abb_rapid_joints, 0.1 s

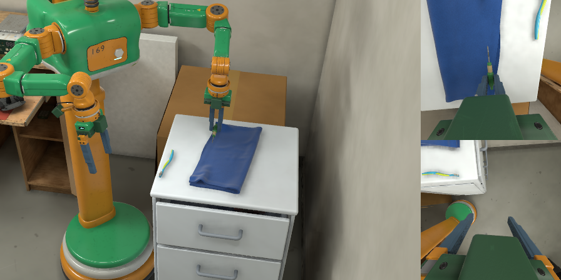R joints 94 53 -90 105 -90 84 -163, 398 -180 139, 15 8 -99, 57 -82 2, 80. L joints 95 54 -111 96 92 -73 -5, 376 237 58, -1 -1 -100, -71 -70 1, 14. Torso joints 805. Camera 1428 -646 1085, -61 50 -62, 61 79 5
T_ROB_R: MoveAbsJ [94.1,53.1,-89.6,104.6,-90.5,83.8,-163.5], vmax, fine, tool0;
T_ROB_R: g_MoveTo 79.8;
T_ROB_L: MoveAbsJ [94.7,54.4,-110.7,95.6,91.9,-72.9,-4.9], vmax, fine, tool0;
T_ROB_L: g_MoveTo 13.7;
Set_torso [804.7];

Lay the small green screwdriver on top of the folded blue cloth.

T_ROB_R: MoveAbsJ [94.1,53.1,-89.6,104.6,-90.5,83.9,-163.5], vmax, fine, tool0;
T_ROB_L: MoveAbsJ [92.4,52.9,-109.4,80.6,94.2,-73.0,-18.3], vmax, fine, tool0;
T_ROB_L: g_MoveTo 0.3;
